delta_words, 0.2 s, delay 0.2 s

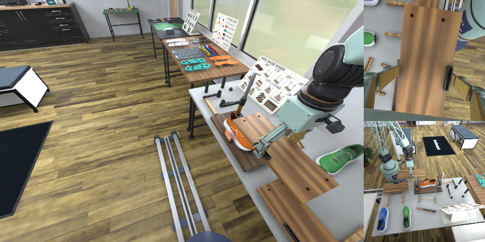R 377 479 286, 2 100 -2, -94 2 -33, 156. Base. Head 37 48. Camera 731, 0 74 67, 100 0 0

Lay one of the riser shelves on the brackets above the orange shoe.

R left 18 down 14 away 103 tipaway 1 cw 1 tipleft 1 close 10 B500500500 E500500
